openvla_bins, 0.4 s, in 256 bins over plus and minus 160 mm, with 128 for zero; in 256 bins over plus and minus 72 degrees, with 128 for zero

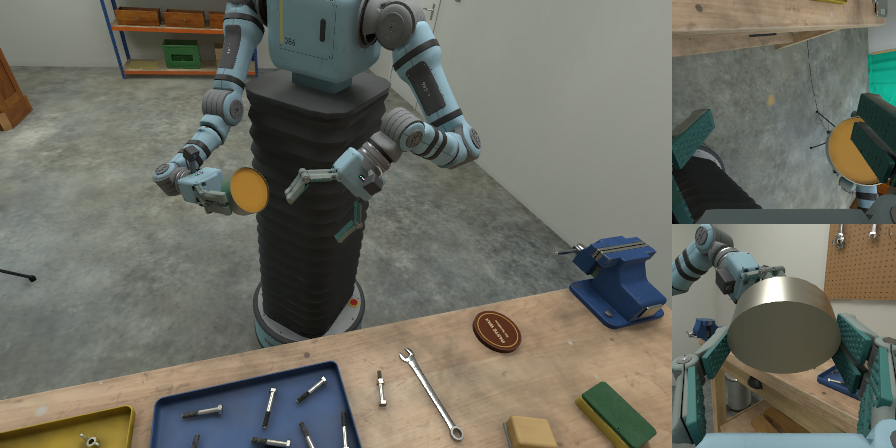R -187 -63 693, 85 17 -49, -51 48 -71, 90. L -43 -7 652, -70 70 15, -67 -58 -46, 120. Camera 606, 8 -77 -63

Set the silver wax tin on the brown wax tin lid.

128 128 128 128 128 128 165 76 84 131 118 123 144 255
